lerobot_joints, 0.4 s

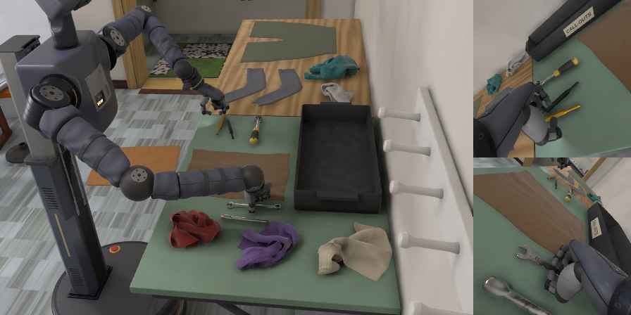R joints 59 23 -66 54 96 -67 -73, 603 -112 -5, 0 0 -100, 0 100 0, 2, tips 17 34 106, 18 58 107, 6 43 68, -10 41 61, -21 40 54. L joints 32 90 -66 132 26 -51 77, 395 360 63, 0 0 -100, -99 -14 0, 14, tips 17 -26 106, 17 -68 108, 6 -43 75, -10 -40 66, -21 -39 60. Torso joints 702. Base. Camera 801 -1345 1019, -16 82 -55, 99 15 -6
{"right_j1.pos": 58.6, "right_j2.pos": 23.4, "right_j3.pos": -66.2, "right_j4.pos": 54.2, "right_j5.pos": 96.4, "right_j6.pos": -66.9, "right_j7.pos": -72.9, "right_grip.pos": 2, "right_thumb_x.pos": 17.5, "right_thumb_y.pos": 34.2, "right_thumb_z.pos": 105.7, "right_index_x.pos": 18.4, "right_index_y.pos": 58.2, "right_index_z.pos": 106.9, "right_middle_x.pos": 6.5, "right_middle_y.pos": 43.4, "right_middle_z.pos": 67.8, "right_ring_x.pos": -9.5, "right_ring_y.pos": 40.9, "right_ring_z.pos": 60.6, "right_little_x.pos": -21.2, "right_little_y.pos": 40.2, "right_little_z.pos": 54.4, "left_j1.pos": 32.4, "left_j2.pos": 89.6, "left_j3.pos": -65.7, "left_j4.pos": 132.3, "left_j5.pos": 26.1, "left_j6.pos": -51.0, "left_j7.pos": 77.5, "left_grip.pos": 15, "left_thumb_x.pos": 16.9, "left_thumb_y.pos": -26.0, "left_thumb_z.pos": 106.0, "left_index_x.pos": 17.1, "left_index_y.pos": -67.6, "left_index_z.pos": 107.8, "left_middle_x.pos": 6.2, "left_middle_y.pos": -43.4, "left_middle_z.pos": 74.7, "left_ring_x.pos": -9.9, "left_ring_y.pos": -40.1, "left_ring_z.pos": 65.7, "left_little_x.pos": -21.5, "left_little_y.pos": -38.8, "left_little_z.pos": 60.1, "t1.pos": 702.3, "forward.pos": 0.0, "left.pos": 0.0, "turn_left.pos": 0.0}

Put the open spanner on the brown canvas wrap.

{"right_j1.pos": 59.1, "right_j2.pos": 24.3, "right_j3.pos": -66.0, "right_j4.pos": 56.1, "right_j5.pos": 96.2, "right_j6.pos": -67.5, "right_j7.pos": -71.4, "right_grip.pos": 0, "right_thumb_x.pos": 18.3, "right_thumb_y.pos": 35.8, "right_thumb_z.pos": 104.6, "right_index_x.pos": 18.9, "right_index_y.pos": 55.9, "right_index_z.pos": 106.0, "right_middle_x.pos": 6.4, "right_middle_y.pos": 43.4, "right_middle_z.pos": 67.7, "right_ring_x.pos": -9.7, "right_ring_y.pos": 40.2, "right_ring_z.pos": 60.9, "right_little_x.pos": -20.9, "right_little_y.pos": 40.2, "right_little_z.pos": 54.3, "left_j1.pos": 32.4, "left_j2.pos": 89.7, "left_j3.pos": -65.7, "left_j4.pos": 132.4, "left_j5.pos": 26.0, "left_j6.pos": -50.9, "left_j7.pos": 77.5, "left_grip.pos": 15, "left_thumb_x.pos": 16.9, "left_thumb_y.pos": -26.0, "left_thumb_z.pos": 106.0, "left_index_x.pos": 16.2, "left_index_y.pos": -68.1, "left_index_z.pos": 106.8, "left_middle_x.pos": 6.1, "left_middle_y.pos": -43.5, "left_middle_z.pos": 74.1, "left_ring_x.pos": -9.9, "left_ring_y.pos": -40.2, "left_ring_z.pos": 66.0, "left_little_x.pos": -20.8, "left_little_y.pos": -39.1, "left_little_z.pos": 59.6, "t1.pos": 702.2, "forward.pos": -0.1, "left.pos": 0.0, "turn_left.pos": 0.0}
